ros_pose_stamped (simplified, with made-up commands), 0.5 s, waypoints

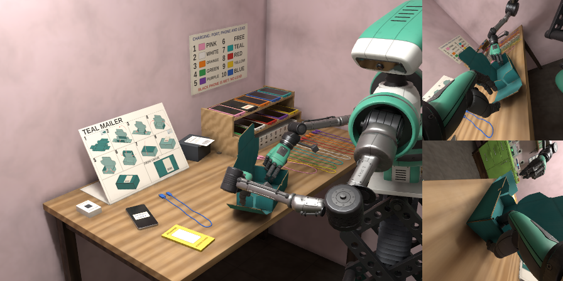R 458 -70 30, 43 4 -90, -3 100 3, 14, tips 14 33 122, 23 62 123, 6 63 123, -10 43 55, -22 42 51. L 431 279 122, 13 -34 -93, -13 93 -36, 25, tips 15 -27 124, 23 -67 125, 6 -67 125, -10 -40 66, -21 -39 60. Base. Camera -96 1638 921, 40 -84 -38, -91 -42 -2
right_pose: {position: {x: 0.4582, y: -0.0697, z: 0.0297}, orientation: {x: -0.011, y: 0.975, z: 0.019, w: 0.221}}
right_gripper: {position: 0.0142}
right_thumb: {thumb_x: 0.0139, thumb_y: 0.0328, thumb_z: 0.1220}
right_index: {index_x: 0.0229, index_y: 0.0615, index_z: 0.1235}
right_middle: {middle_x: 0.0057, middle_y: 0.0626, middle_z: 0.1228}
right_ring: {ring_x: -0.0098, ring_y: 0.0434, ring_z: 0.0546}
right_little: {little_x: -0.0222, little_y: 0.0416, little_z: 0.0509}
left_pose: {position: {x: 0.4311, y: 0.2791, z: 0.1222}, orientation: {x: -0.076, y: 0.980, z: -0.177, w: 0.052}}
left_gripper: {position: 0.0249}
left_thumb: {thumb_x: 0.0147, thumb_y: -0.0269, thumb_z: 0.1244}
left_index: {index_x: 0.0233, index_y: -0.0671, index_z: 0.1254}
left_middle: {middle_x: 0.0063, middle_y: -0.0665, middle_z: 0.1249}
left_ring: {ring_x: -0.0098, ring_y: -0.0403, ring_z: 0.0659}
left_little: {little_x: -0.0215, little_y: -0.0386, little_z: 0.0597}
base: {forward: 0.0000, left: 0.0000, turn_left: 0.000}

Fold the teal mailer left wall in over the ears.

right_pose: {position: {x: 0.4575, y: -0.0724, z: 0.0196}, orientation: {x: -0.011, y: 0.977, z: 0.017, w: 0.213}}
right_gripper: {position: 0.0131}
right_thumb: {thumb_x: 0.0140, thumb_y: 0.0337, thumb_z: 0.1225}
right_index: {index_x: 0.0229, index_y: 0.0610, index_z: 0.1235}
right_middle: {middle_x: 0.0057, middle_y: 0.0621, middle_z: 0.1228}
right_ring: {ring_x: -0.0104, ring_y: 0.0435, ring_z: 0.0565}
right_little: {little_x: -0.0213, little_y: 0.0416, little_z: 0.0521}
left_pose: {position: {x: 0.4290, y: 0.3024, z: 0.1142}, orientation: {x: -0.074, y: 0.975, z: -0.205, w: 0.042}}
left_gripper: {position: 0.0252}
left_thumb: {thumb_x: 0.0147, thumb_y: -0.0266, thumb_z: 0.1244}
left_index: {index_x: 0.0236, index_y: -0.0670, index_z: 0.1251}
left_little: {little_x: -0.0213, little_y: -0.0386, little_z: 0.0595}
base: {forward: 0.0002, left: 0.0003, turn_left: 0.001}
